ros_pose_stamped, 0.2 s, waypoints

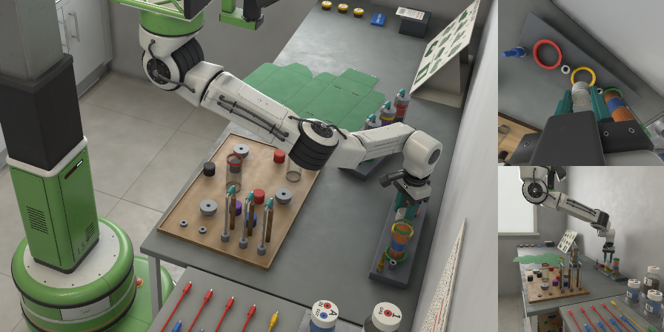R 917 227 908, 0 0 -100, 74 -68 0, 35. Base. Camera 938 -1114 2121, -26 71 -65, 92 38 6
pose: {position: {x: 0.9172, y: 0.2269, z: 0.9084}, orientation: {x: 0.915, y: 0.403, z: -0.002, w: 0.000}}
gripper: {position: 0.0354}
base: {forward: 0.0000, left: 0.0000, turn_left: 0.000}

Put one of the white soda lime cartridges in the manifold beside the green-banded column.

pose: {position: {x: 0.9269, y: 0.2272, z: 0.8940}, orientation: {x: 0.912, y: 0.409, z: -0.001, w: 0.000}}
gripper: {position: 0.0302}
base: {forward: 0.0000, left: -0.0001, turn_left: 0.000}
